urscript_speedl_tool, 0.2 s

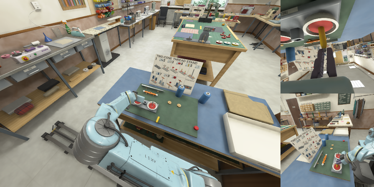R -26 575 492, 28 69 67, -92 -1 40, 8. Base. Head 23 48. Camera 675, 0 74 67, 100 0 0

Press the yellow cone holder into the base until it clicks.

speedl(in_tool([-0.044, 0.001, -0.045, 0.00, 0.00, 0.00]), a=5)
rq_move(223)
set_base([0.000, 0.000, 0.00])
set_head([0.00, 0.00])
